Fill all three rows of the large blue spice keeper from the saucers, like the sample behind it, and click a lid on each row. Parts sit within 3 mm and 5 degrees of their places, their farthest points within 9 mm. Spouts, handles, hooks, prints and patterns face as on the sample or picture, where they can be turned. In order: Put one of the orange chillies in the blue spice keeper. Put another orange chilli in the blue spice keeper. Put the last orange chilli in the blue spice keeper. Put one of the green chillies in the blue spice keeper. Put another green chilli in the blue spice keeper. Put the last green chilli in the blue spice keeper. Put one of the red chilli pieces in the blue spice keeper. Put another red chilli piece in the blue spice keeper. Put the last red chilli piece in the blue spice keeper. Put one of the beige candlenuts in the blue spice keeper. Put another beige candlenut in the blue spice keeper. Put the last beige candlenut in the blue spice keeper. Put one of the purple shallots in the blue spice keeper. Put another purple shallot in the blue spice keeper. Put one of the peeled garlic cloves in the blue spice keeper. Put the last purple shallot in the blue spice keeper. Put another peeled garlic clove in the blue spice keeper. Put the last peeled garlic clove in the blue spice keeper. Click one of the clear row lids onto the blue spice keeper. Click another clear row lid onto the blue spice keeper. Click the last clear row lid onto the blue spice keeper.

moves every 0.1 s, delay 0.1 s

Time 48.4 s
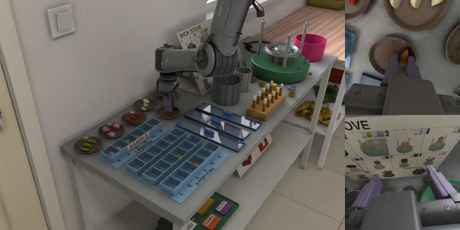C532 R564618629466587535554488583094e659548640 L498677549500600500537500593019e531591475

L498500497
L499500497
hold
hold
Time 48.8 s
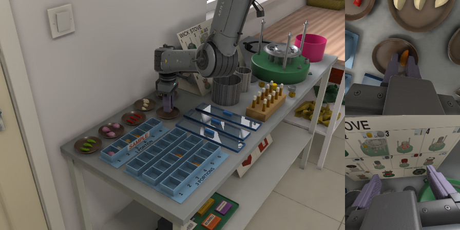C532 R564618629466587535554488583094e659548640 L498676548500600500537500593019e532591474

L501500501
hold
L501500502
hold
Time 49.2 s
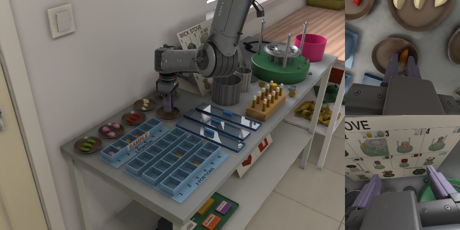C532 R564618629466587535554488583094e659548640 L498677548500600500537500593019e532591474

hold
hold
L500500500510500496500
L500500500518500493500
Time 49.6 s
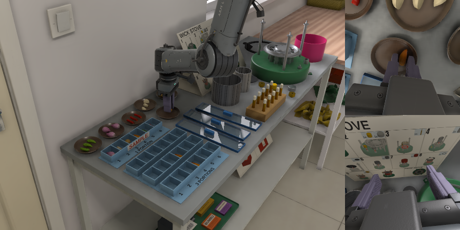C532 R564618629466587535554488583094e659548640 L498676549501600502537498593019e532591474

L501501498516500494500
L500501500510500497500
L500501502
L500501501501500499493
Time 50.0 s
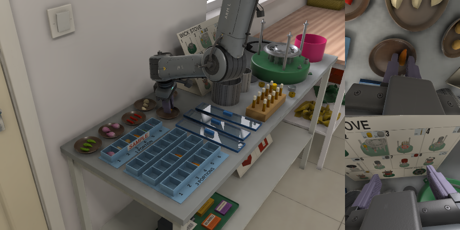C532 R564618629466587535554488583094e659548640 L498677549508597522536477590019e536591469

L500501500
hold
hold
hold
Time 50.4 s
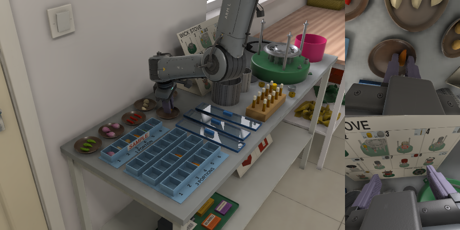C532 R564618629466587535554488583094e659548640 L498677549509597522536476590014e536591470

hold
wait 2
L500496500
L500490500
L500482500
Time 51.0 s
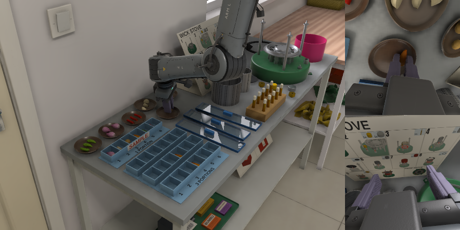C532 R564618629466587535554488583094e659548640 L498676549509597522536476590013e536591469

L500476498
L499476490499501501500
L499481479498502501500
L498490461496503501500
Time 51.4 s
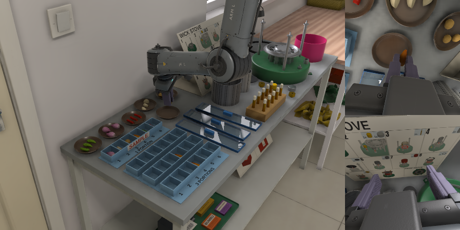C532 R564618629466587535554488583094e659548640 L498666546508597521537477590013e542592468

L497497445494505502500e506497472
L497500432493506503500
L496501427493507503500
L496503427493507503500
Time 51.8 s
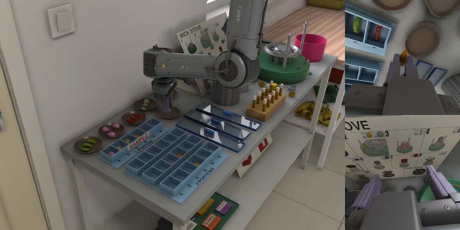C532 R564618629466587535554488583094e659548640 L496664521506599512544486589014e545589453

L496504430493507504500
L496507439493506503500
L497509451495504502500
L498507471497503502500
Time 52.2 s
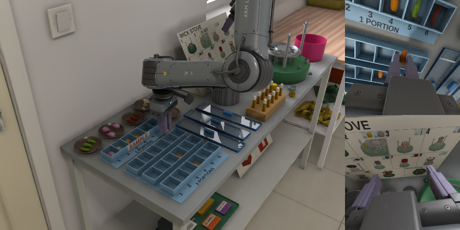C532 R564618629466587535554488584094e659548640 L495667492502600502553498585013e546581434

L500505486
L500503495
hold
hold
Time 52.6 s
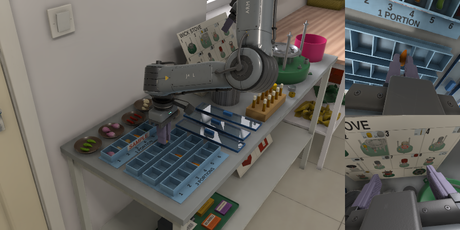C532 R564618629466587535554488583094e659548640 L494669486500600500555500584013e546579431

hold
L500502501
L499504501500499500500
L499509500
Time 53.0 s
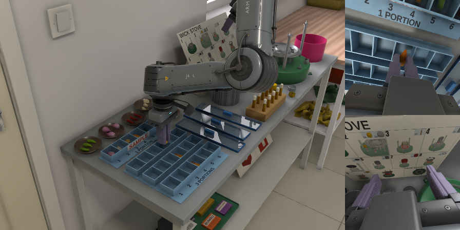C532 R564618629466587535554488583094e659549640 L494669486500600500554500584013e546579431

L500513500
L500515500
L499514500
L500510500
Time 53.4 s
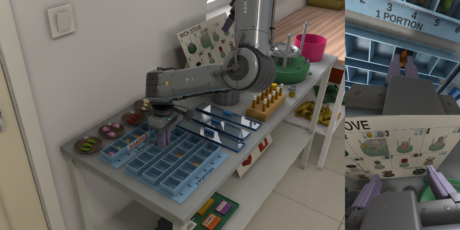C532 R564618629466587535554488583094e659549640 L494675486500600500554500584013e544579431

L501506500500500500503
hold
hold
hold
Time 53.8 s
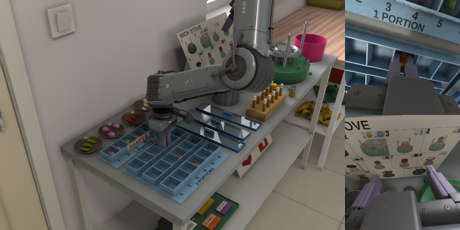C532 R564618629466587535554488583094e659548640 L494677486500600500554500584013e544579431

hold
hold
hold
hold
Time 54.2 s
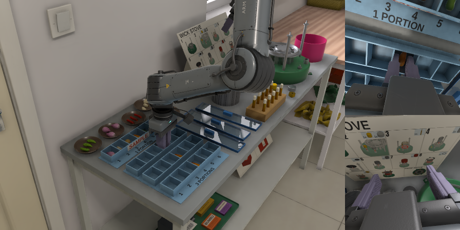C532 R564618629466587535554488583094e659549640 L494677486500600500554500584016e544579431

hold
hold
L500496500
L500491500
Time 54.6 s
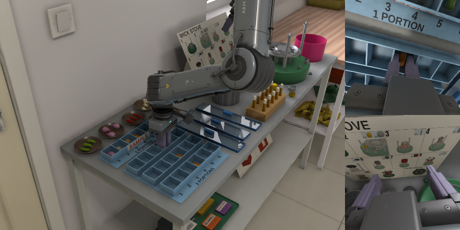C532 R564618629466587535554488583094e659548640 L494677486500600500554500584016e544579431

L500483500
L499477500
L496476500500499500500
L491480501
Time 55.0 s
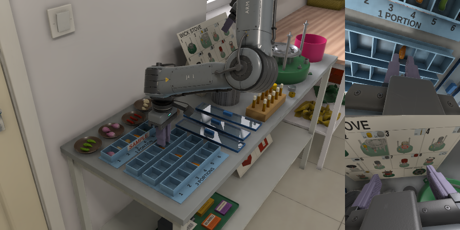C532 R564618629466587535554488583094e659548640 L493668486500600500553500585016e546579432

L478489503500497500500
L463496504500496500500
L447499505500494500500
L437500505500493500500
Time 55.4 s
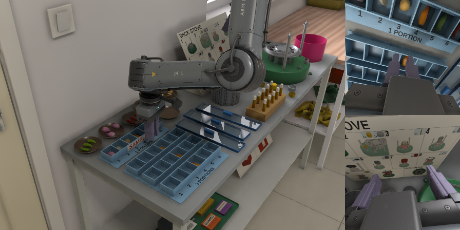C532 R564618629466587535554488583094e659548640 L478665487500600500548500588016e536583439

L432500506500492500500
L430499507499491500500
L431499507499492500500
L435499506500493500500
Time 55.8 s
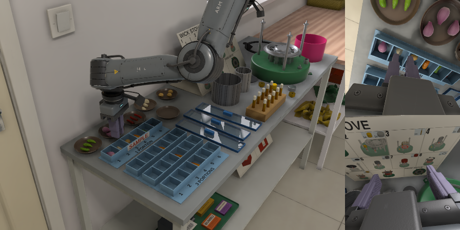C532 R564618629466587535554488583094e659548640 L448665490500600500537500593016e513581453

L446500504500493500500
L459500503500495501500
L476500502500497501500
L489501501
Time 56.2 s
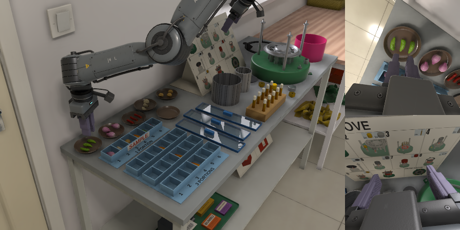C532 R564618629466587535554488583094e659548640 L429664492500600500529500596016e498575462

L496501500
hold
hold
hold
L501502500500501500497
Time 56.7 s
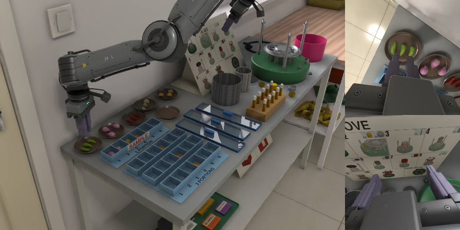C532 R564618629466587535554488583094e659548640 L428664492500600500529500596016e497574462

L502504500500502500500
L504509499500504500500
L504515499500506500500
L504519499500505500500
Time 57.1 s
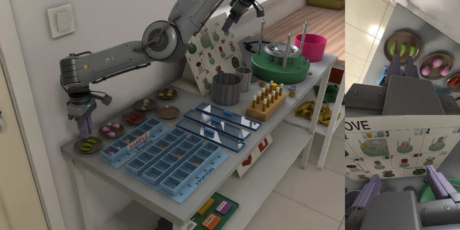C532 R564618629466587535554488583094e659548640 L429667492500600500534500594013e497574462

L502519499500503500500
L501518500500502500500
L500517500
L501512500
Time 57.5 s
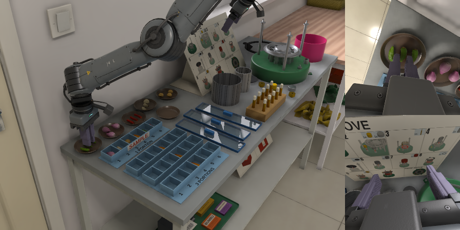C532 R564618629466587535554488583094e659549640 L430676491501600500538500593013e496574464

L500506501
L500502500
hold
hold
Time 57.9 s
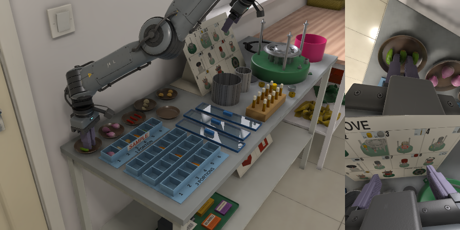C532 R564618629466587535554488583094e659549640 L430678491500600500538500593013e495573466

L500500500500500500497
hold
hold
hold
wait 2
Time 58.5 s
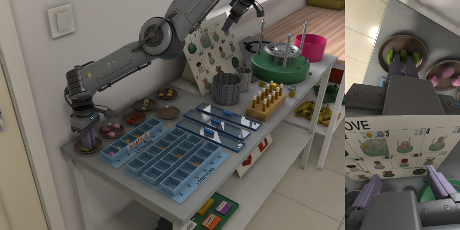C532 R564618629466587535554488583094e659548640 L430678491500600500538500593011e495573466

hold
L500496500
L500491500
L501484499
L502478500500501500500
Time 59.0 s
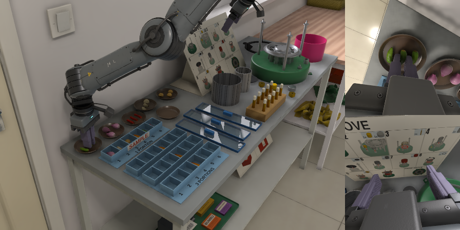C532 R564618629466587535554488583094e659548640 L430676491500600500538500593011e496574465

L504477499500505500500
L508479498500509500500
L515487497500514500500
L521496496500520500500
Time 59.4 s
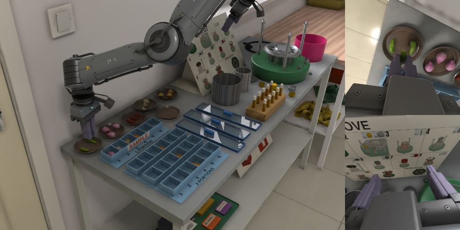C532 R564618629466587535554488583094e659548640 L432667491500600500545500590011e499575459

L528500495500528499500
L533500494500534499500
L539500493500540500500
L545501492500545500500
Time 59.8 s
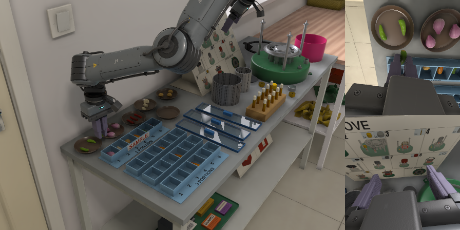C532 R564618629466587535554488583094e659548640 L446665489500600500581500559011e507575446

L549501491500549499500
L550500491500551499500
L550500491501551500500
L551500491501552500500
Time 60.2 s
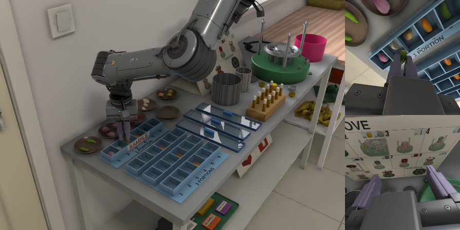C532 R564618629466587535554488584094e659548640 L465665485500600499600500497011e512571433

L551500491500552499500
L551500492500552499500
L550500492500552500500
L550500491500552500500e501479482
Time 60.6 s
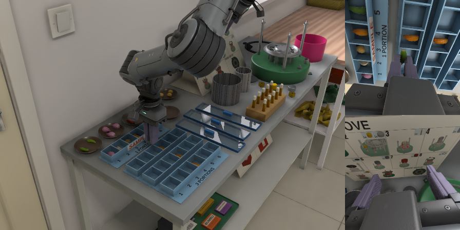C532 R564618629466587535554488583094e659548640 L490665481500600500560500420011e513558418

L548500492501549500500
L546501493501547499500
L541500493500543500500
L536500494500537500500
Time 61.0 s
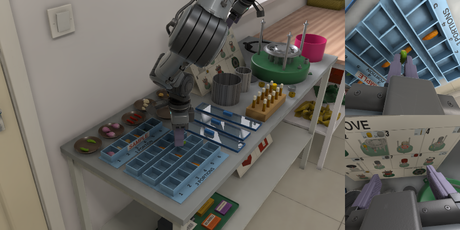C532 R564618629466587535554488584094e659548640 L511666477500600500491500400011e513551413

L529502495500530500500
L523505496501524500500
L516507497501516500500
L510508498500511500500
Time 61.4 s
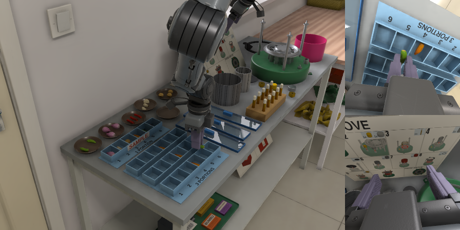C532 R564618629466587535554488583094e659548640 L522666476500600500454500411011e513550412

L505507500500506500500
L502505500500502500500
hold
hold
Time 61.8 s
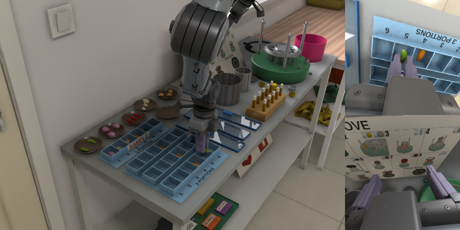C532 R564618629466587535554488583094e659548640 L525670475500600500445500417011e514551412

hold
L500502500
L500504500
L501509500
L501513500
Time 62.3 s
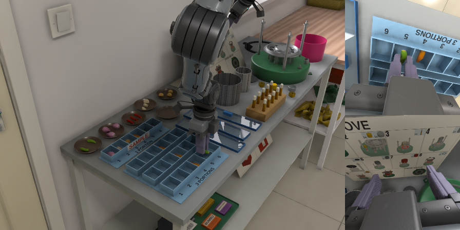C532 R564618629466587535554488583094e659548640 L525671475500600500445500417011e515553413

L500515500
L500514501
L500510500
L500506500500500500503
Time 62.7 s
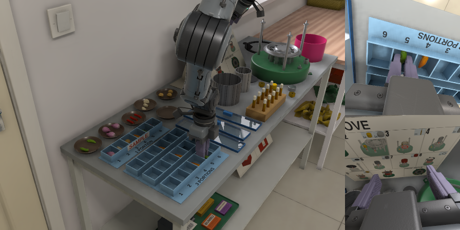C532 R564618629466587535554488583094e659548640 L525677475500600500445500417011e517556415

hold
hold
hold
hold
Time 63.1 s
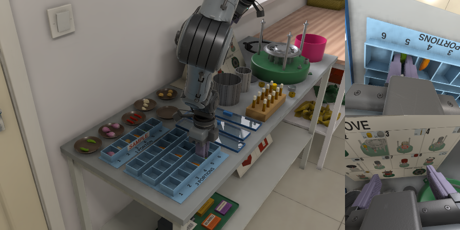C532 R564618629466587535554488583094e659548640 L525678475500600500445500417014e517557415

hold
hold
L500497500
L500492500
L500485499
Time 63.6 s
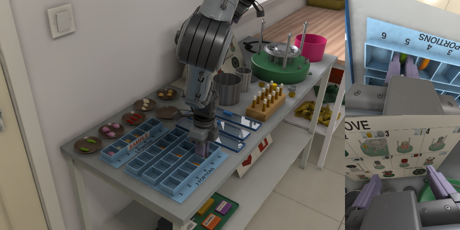C532 R564618629466587535554488583094e659548640 L525677475500600500445500417014e517557415

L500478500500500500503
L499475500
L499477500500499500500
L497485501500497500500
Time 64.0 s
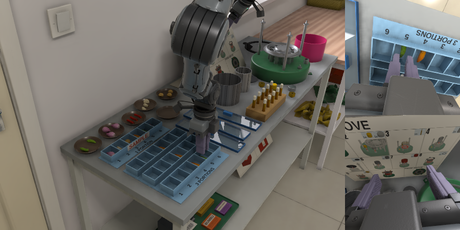C532 R564618629466587535554488583094e659548640 L525667475500600500445500417014e513549412

L493493502500493500500
L488498503500488500500
L482500504500482500500
L474500506500474500500e503508504
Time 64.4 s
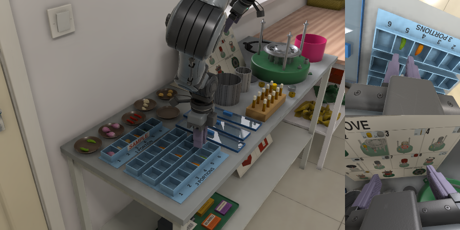C532 R564618629466587535554488583094e659548640 L522664476500600500454500411017e512549412

L467500508500468500500e504511505
L461500509500462499500
L456500511500456500500
L451500512499451500500
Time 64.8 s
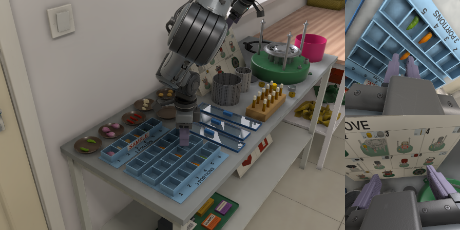C532 R564618629466587535554488583094e659549640 L509665479500600500499500400017e513553413

L450500512499449500500
L448500512500448500500
L448500512500448500500
L448500513500448500500e498527532
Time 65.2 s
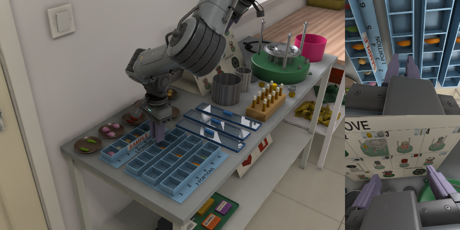C532 R564618629466587535554488583094e659549640 L484665485500600500575500434017e513565424

L448500513500447500500
L449500513499447500500
L447500512499448501500
L449500512499450501500
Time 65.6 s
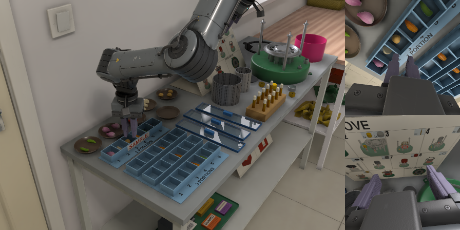C532 R564618629466587535554488583094e659549640 L464665490501600500600499499017e511573437

L453500511500453500500
L457499511500457500500
L462499509499462500500
L469500507499469501500
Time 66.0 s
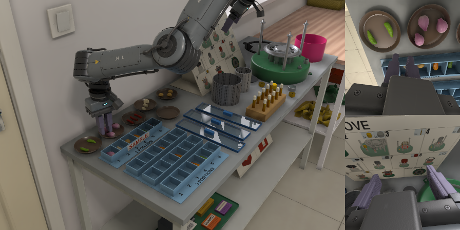C532 R564618629466587535554488583094e659549640 L441665495501600500571499570017e501575457

L476500505499476501500
L484500503500484500500
L489500503500490500500
L494500501500494501500
